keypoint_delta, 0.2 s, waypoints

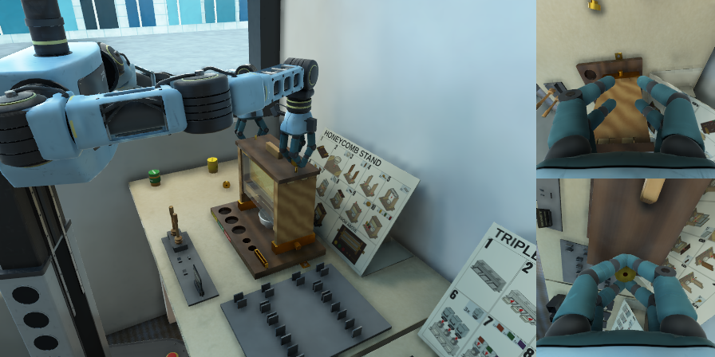R 73 417 864, 0 100 0, 72 0 69, 0, tips 20 -2 130, 19 5 131, -19 3 130, -19 -4 130. L -57 498 1179, 6 98 -17, 94 0 34, 28, tips 19 22 131, 19 -22 131, -19 -22 131, -19 22 131. Base. Camera 717, 0 48 88, 100 0 0

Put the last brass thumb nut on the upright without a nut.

R500509500496500497503500504t498506497i500488494m500490495r500512494 L499500501505499498497499495t500499499i500500500m500500500r500500500 B499501500
